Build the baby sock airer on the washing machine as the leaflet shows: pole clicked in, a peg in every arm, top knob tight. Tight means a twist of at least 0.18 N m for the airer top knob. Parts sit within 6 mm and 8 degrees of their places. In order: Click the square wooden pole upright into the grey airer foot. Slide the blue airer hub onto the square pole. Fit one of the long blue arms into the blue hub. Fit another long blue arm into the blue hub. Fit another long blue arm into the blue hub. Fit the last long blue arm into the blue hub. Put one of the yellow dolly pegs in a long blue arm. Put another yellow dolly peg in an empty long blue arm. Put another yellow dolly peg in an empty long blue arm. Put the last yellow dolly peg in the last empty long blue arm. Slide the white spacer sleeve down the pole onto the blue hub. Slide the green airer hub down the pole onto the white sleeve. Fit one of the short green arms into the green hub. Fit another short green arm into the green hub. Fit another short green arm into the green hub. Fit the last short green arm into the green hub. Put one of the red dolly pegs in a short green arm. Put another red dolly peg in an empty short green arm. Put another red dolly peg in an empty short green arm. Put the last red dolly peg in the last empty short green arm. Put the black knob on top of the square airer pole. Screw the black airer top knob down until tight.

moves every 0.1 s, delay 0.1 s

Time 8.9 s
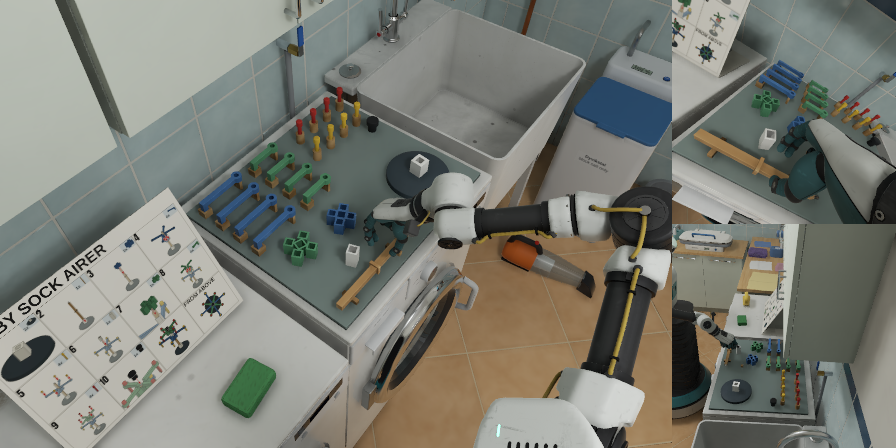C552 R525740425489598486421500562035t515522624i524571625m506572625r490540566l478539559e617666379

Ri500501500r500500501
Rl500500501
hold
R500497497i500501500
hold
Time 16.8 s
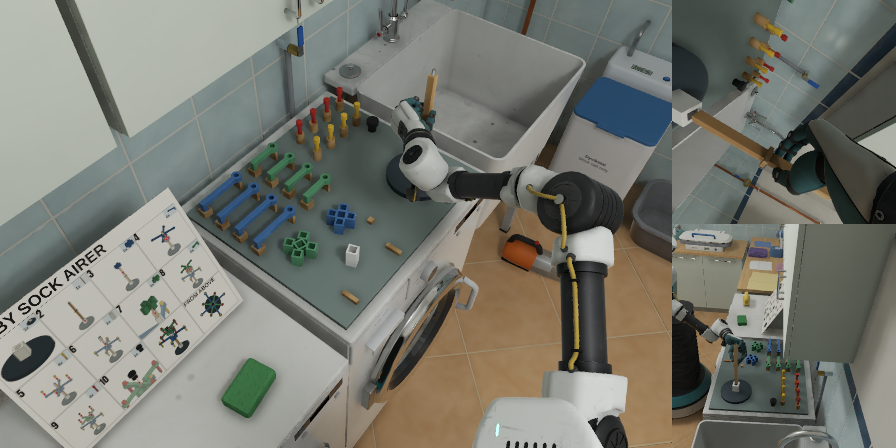C552 R550706490560517578420504560012t515534624i523561625m506560625r490543556l478542550e593663385

R500505498
R500505498
hold
hold
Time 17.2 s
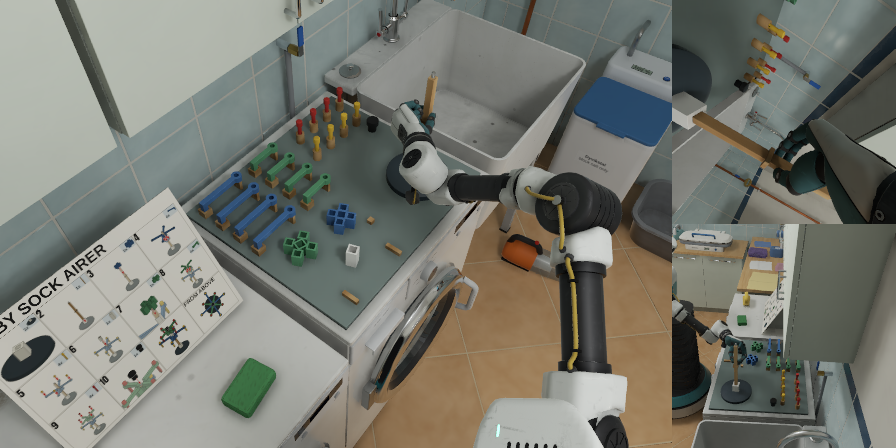C552 R550708490560516578420503560012t513533624i523560625m506560625r490543556l478542550e592663385

Rt504510497m500493496
hold
hold
R500497498
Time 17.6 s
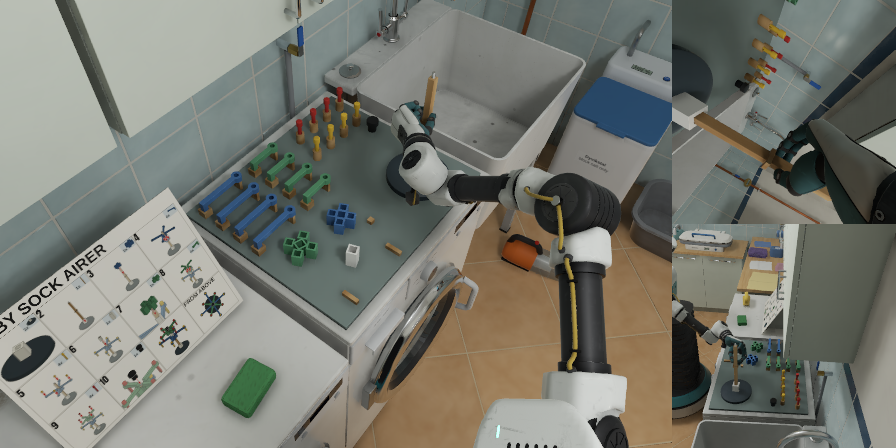C552 R550708490560516579420503560012t513533624i523560625m506559624r490543556l478542550e592664385

R500493498
R500490498t504511497
R501488498
R501491498
